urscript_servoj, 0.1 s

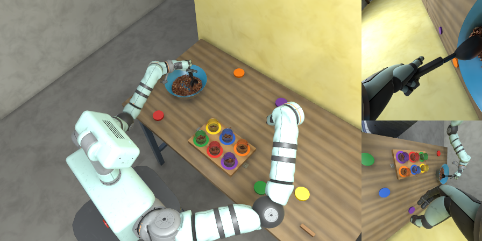R joints 82 54 -41 77 120 -104 -50, 618 -215 328, 61 -20 -77, -23 88 -41, 26, tips 13 20 104, 17 59 105, 4 59 105. L joints 33 26 18 85 68 -53 -76, 667 383 186, 84 30 -46, -47 83 -31, 0, tips 55 -80 66, 19 -34 51, 4 -35 46. Torso joints 266. Base. Camera 58 -500 1292, 26 49 -83, 76 -63 -13
servoj([1.4358, 0.9364, -0.7102, 1.3391, 2.0918, -1.8196, -0.8799]) # right
rq_move(171) # right
set_thumb([0.013, 0.020, 0.104]) # right
set_index([0.017, 0.059, 0.105]) # right
set_middle([0.004, 0.059, 0.105]) # right
servoj([0.5821, 0.4502, 0.3115, 1.4774, 1.1863, -0.9256, -1.3348]) # left
rq_move(255) # left
set_thumb([0.055, -0.080, 0.066]) # left
set_index([0.019, -0.034, 0.051]) # left
set_middle([0.004, -0.035, 0.046]) # left
set_torso([0.266])
set_base([0.000, 0.000, 0.0000])

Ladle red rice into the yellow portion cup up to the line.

servoj([1.4379, 0.9369, -0.7104, 1.3396, 2.0931, -1.8210, -0.8781]) # right
rq_move(173) # right
set_thumb([0.012, 0.020, 0.105]) # right
servoj([0.6028, 0.4892, 0.3563, 1.4834, 1.2530, -0.9845, -1.2837]) # left
set_thumb([0.054, -0.080, 0.067]) # left
set_index([0.020, -0.036, 0.048]) # left
set_middle([0.004, -0.039, 0.044]) # left
set_base([0.000, 0.000, 0.0001])
